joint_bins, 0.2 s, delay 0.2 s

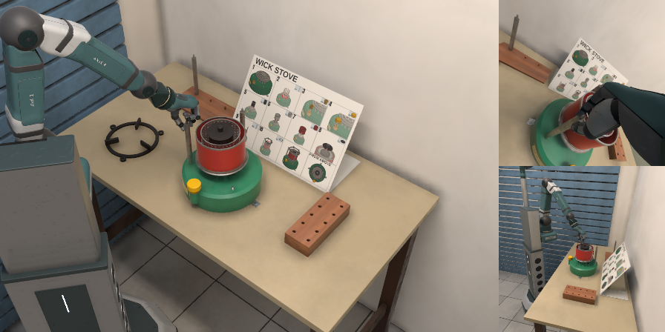R joints 70 2 139 1 0, 221 -391 235, 1 -3 -100, 35 -94 3, 3, tips 13 34 124, 16 59 125, 7 44 70. Torso joints 667. Base. Camera -1178 -327 1427, 70 -13 -70, -18 -98 0

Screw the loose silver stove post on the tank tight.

128 128 128 128 128 25 127 125 128 129 130 128 128 128 128 128 128 128 128
